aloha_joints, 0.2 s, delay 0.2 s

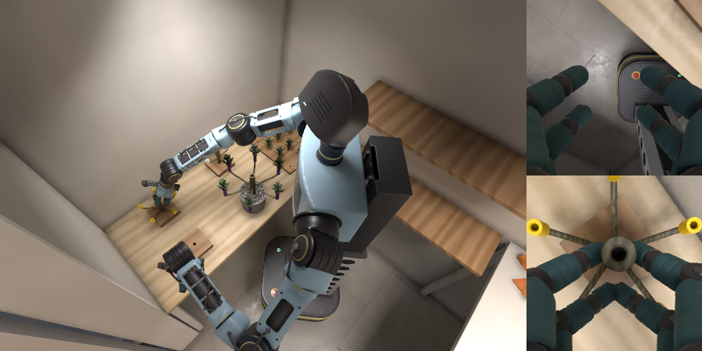R joints 67 4 -93 35 69 -46 113, 668 -75 118, 41 11 -91, 26 -97 0, 13, tips 19 -12 130, 19 17 131, -19 5 127, -19 -5 127. L joints 31 49 -41 110 56 -99 132, 431 245 194, 0 0 -100, 0 -100 0, 39, tips 19 27 131, 19 -28 131, -19 -28 131, -19 28 131. Torso joints 772. Base. Camera 180 474 1201, 5 -55 -83, -99 -11 1
[0.535, 0.854, -0.715, 1.922, 0.986, -1.727, 2.308, 0.35, 0.019, 0.027, 0.131, 0.019, -0.028, 0.131, -0.019, -0.028, 0.131, -0.019, 0.028, 0.131, 1.174, 0.074, -1.616, 0.604, 1.212, -0.795, 1.979, 0.11, 0.019, -0.012, 0.130, 0.019, 0.017, 0.131, -0.019, 0.005, 0.127, -0.019, -0.005, 0.127, 0.772, 0.000, 0.000, 0.000]

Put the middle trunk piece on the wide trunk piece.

[0.534, 0.854, -0.715, 1.922, 0.986, -1.727, 2.308, 0.35, 0.019, 0.028, 0.131, 0.019, -0.028, 0.132, -0.019, -0.028, 0.132, -0.019, 0.028, 0.131, 1.177, 0.085, -1.618, 0.627, 1.206, -0.800, 1.993, 0.00, 0.019, 0.017, 0.111, 0.019, -0.028, 0.097, -0.019, -0.029, 0.100, -0.019, 0.029, 0.099, 0.772, 0.000, 0.000, 0.000]
